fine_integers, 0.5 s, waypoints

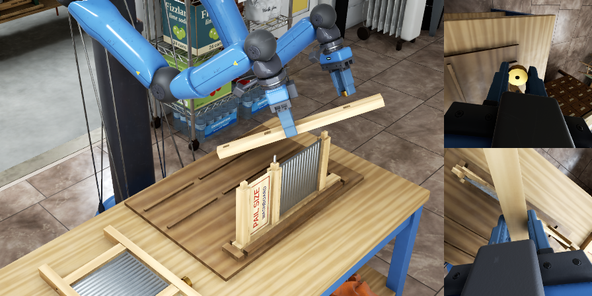R 673 29 293, 31 20 -93, 76 -64 12, 30. L 566 365 236, 47 4 -88, 88 -9 47, 29. Base. Camera 1513 -850 1055, -65 51 -56, 63 78 -1
67295,2872,29337,-27483,-13093,-5721,2952,56615,36528,23626,20483,18914,5593,2871,0,0,0

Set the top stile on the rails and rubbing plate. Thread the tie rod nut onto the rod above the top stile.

67883,2905,29220,-25765,-18565,-4236,1991,56581,36519,23669,20480,18909,5597,1915,-1,-2,-3
